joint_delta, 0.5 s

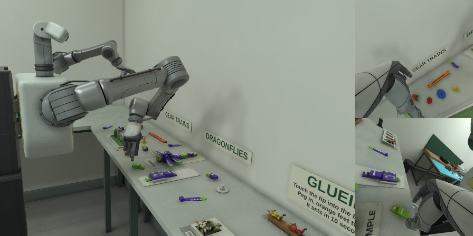R joints 105 28 -112 104 -57 83 29, 392 -61 62, 0 0 -100, -65 -76 0, 28, tips 14 20 134, 17 81 136, 7 47 80, -11 44 71. L joints 63 95 -36 111 -92 77 -144, 536 365 305, 0 0 -100, -100 0 0, 73, tips 9 10 133, 16 -112 134, 6 -47 80, -11 -44 72. Torso joints 660. Base. Camera -75 -1167 545, 51 82 -25, 85 -52 4

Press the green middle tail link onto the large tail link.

R476483488485481484502493t501505500i500495500m500500500r500500500 L500500500500500500500501t500500500i500500501m500499501r500500500 B500500500
